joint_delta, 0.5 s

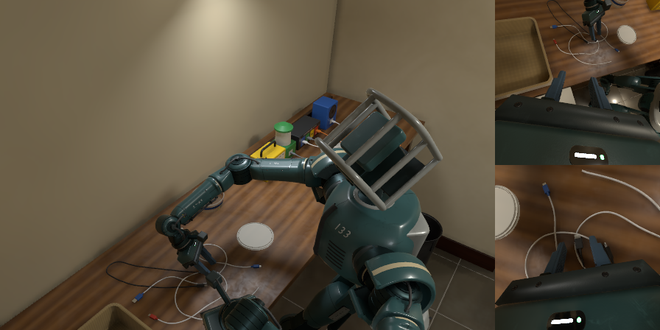R joints 81 27 -96 66 -65 99 -127, 451 -150 31, -56 15 -81, 25 97 0, 44. L joints 104 70 -84 113 -58 67 -29, 432 192 275, 21 -64 -74, -95 -31 0, 44. Torso joints 339. Base. Camera 441 772 1087, -10 -81 -58, -99 12 0

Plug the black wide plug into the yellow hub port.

R486495497491491487492500 B500500500
